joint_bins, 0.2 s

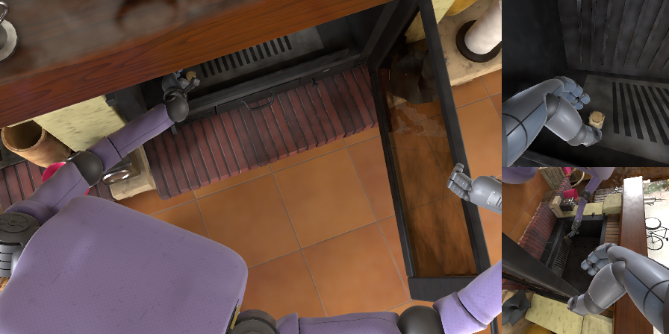R joints 124 69 -60 51 122 -98 -118, 645 -555 648, 69 10 -71, -13 99 1, 54, tips 17 5 105, 26 75 106, 7 75 106. L joints 65 8 -46 57 -14 -65 131, 792 188 190, 55 -24 -80, -31 -95 8, 47, tips 17 -9 106, 26 -72 106, 7 -72 106. Torso joints 24. Camera 299 -204 1615, 21 7 -98, 36 -93 1

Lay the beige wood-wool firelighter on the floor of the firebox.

128 128 128 128 128 128 128 168 128 128 128 128 128 128 128 128 128 116 130 127 165 123 100 126 142 128 128 128 128 128 128 128 128 128 128
